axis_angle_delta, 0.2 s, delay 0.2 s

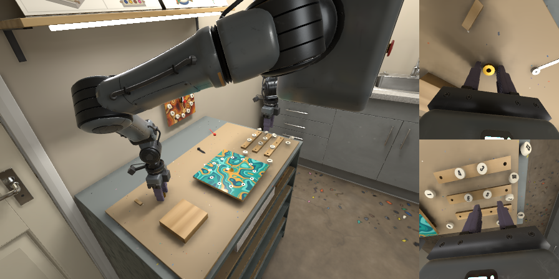R 282 -342 104, 0 0 -100, 1 -100 0, 36. L 462 250 25, 0 0 -100, 50 -86 0, 37. Base. Camera -86 584 633, 55 -66 -52, -79 -61 -7

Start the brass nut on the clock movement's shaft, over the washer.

right position: 0.0 0.0 0.0
left position: 0.0 0.0 0.0; rotation: -0.13 -0.75 -0.64 0.1; gripper: 0.0
base: 0.0 0.0 0.0
